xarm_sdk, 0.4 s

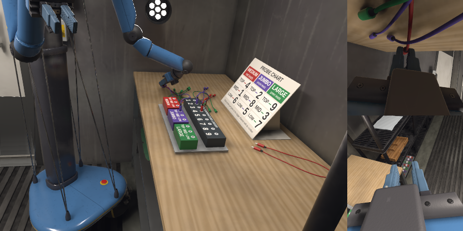R 524 -352 477, 89 -28 -37, -30 -95 1, 27. L 212 502 48, -74 15 -65, -17 -98 -3, 10. Base. Camera 1058 -730 581, -46 77 -44, 83 56 10
right.set_servo_cartesian([524.1, -352.1, 477.1, 179.2, -68.5, -16.6])
right.set_gripper_position(245)
left.set_servo_cartesian([212.1, 501.9, 47.8, -177.6, 49.2, -8.2])
left.set_gripper_position(92)
base.move(0.0, 0.0, 0.0)

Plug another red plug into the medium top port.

right.set_servo_cartesian([523.4, -353.0, 476.9, 179.4, -68.5, -16.7])
left.set_servo_cartesian([220.1, 495.8, 108.8, -164.1, 42.0, 2.7])
left.set_gripper_position(0)
base.move(-0.1, -0.1, 0.0)
